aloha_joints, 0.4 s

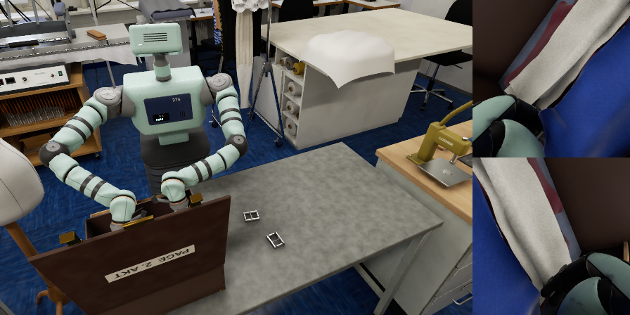R joints 76 53 -87 90 66 -78 81, 573 -255 47, -9 -38 -92, 99 6 -12, 22, tips 13 22 104, 18 57 105, 3 57 105. L joints 73 15 -67 73 80 -107 110, 510 -29 50, -30 5 -95, -95 -13 30, 22, tips 12 -22 104, 18 -56 105, 4 -57 105. Torso joints 258. Base. Camera 1261 -24 935, -77 20 -61, 27 96 -2
[1.277, 0.258, -1.170, 1.277, 1.396, -1.867, 1.920, 0.27, 0.012, -0.022, 0.104, 0.018, -0.056, 0.105, 0.004, -0.057, 0.105, 1.323, 0.923, -1.523, 1.570, 1.151, -1.369, 1.407, 0.27, 0.013, 0.022, 0.104, 0.018, 0.057, 0.105, 0.003, 0.057, 0.105, 0.258, 0.000, 0.000, 0.000]

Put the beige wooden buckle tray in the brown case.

[1.273, 0.267, -1.189, 1.313, 1.331, -1.853, 1.951, 0.36, 0.012, -0.019, 0.104, 0.018, -0.061, 0.105, 0.004, -0.060, 0.105, 1.304, 0.938, -1.519, 1.602, 1.061, -1.340, 1.435, 0.37, 0.013, 0.018, 0.104, 0.018, 0.060, 0.105, 0.003, 0.061, 0.105, 0.258, 0.000, 0.000, 0.000]
